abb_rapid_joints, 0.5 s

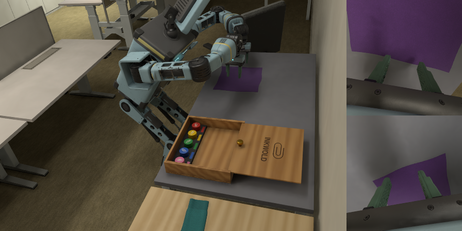R joints 132 0 -87 84 97 -94 -6, 471 77 118, -1 0 -100, -100 -2 1, 56. L joints 141 77 -108 125 -88 87 -32, 416 369 54, 0 1 -100, -98 -19 -1, 56. Torso joints 284. Base. Camera 1036 -1446 1017, -45 68 -57, 87 47 -13
T_ROB_R: MoveAbsJ [131.5,0.3,-86.6,84.4,97.2,-94.3,-6.4], vmax, fine, tool0;
T_ROB_R: g_MoveTo 56.4;
T_ROB_L: MoveAbsJ [141.4,77.2,-108.1,124.7,-88.5,86.8,-32.2], vmax, fine, tool0;
T_ROB_L: g_MoveTo 56.3;
Set_torso [284.3];
Set_base [0.0,0.0,0.0];

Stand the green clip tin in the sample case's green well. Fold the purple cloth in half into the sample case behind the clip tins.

T_ROB_R: MoveAbsJ [128.7,-5.6,-89.6,79.4,94.6,-90.6,-16.1], vmax, fine, tool0;
T_ROB_L: MoveAbsJ [141.4,77.1,-108.1,124.7,-88.5,86.7,-32.2], vmax, fine, tool0;
Set_base [0.0,-0.1,0.0];
